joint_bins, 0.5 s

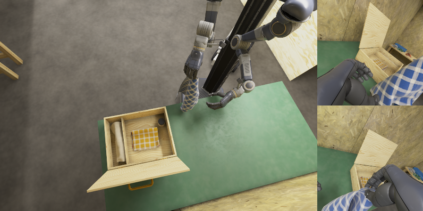R joints -42 38 14 102 -7 -91 1, 503 57 1265, 12 15 -98, 90 39 17, 0, tips 15 42 123, 21 57 126, 5 54 125, -12 50 121, -28 52 110. L joints 84 -26 -34 98 60 -67 -24, 439 181 1073, 45 -79 -43, -87 -49 -2, 45, tips 15 -17 124, 21 -77 125, 4 -77 125, -13 -77 122, -28 -79 109. Torso joints 840. Base. Camera 984 304 2060, -26 -29 -92, -74 67 0

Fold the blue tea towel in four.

114 128 120 124 84 129 174 0 128 128 128 128 128 128 128 128 128 128 128 128 128 128 128 126 105 145 124 157 139 72 86 129 126 128 128 131 128 128 130 128 128 130 128 128 131 128 128 128 128 128
